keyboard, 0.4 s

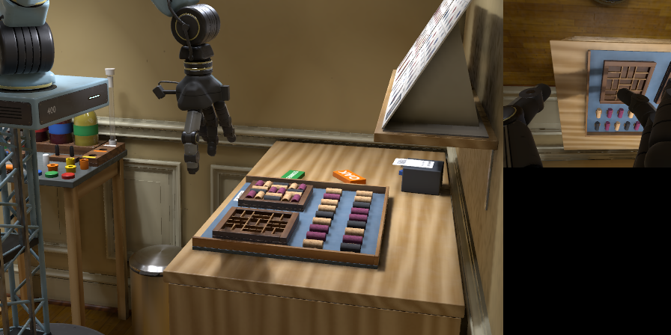R -100 384 1447, 5 100 2, 25 -3 97, 103, tips 0 -69 176, 30 119 162, 0 58 178, -30 119 162. Camera 616, 0 27 96, 100 -1 0

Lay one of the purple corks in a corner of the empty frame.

> d59 f22 w49 q1 l1 x30 thumb 0 10 0 middle 0 -14 0
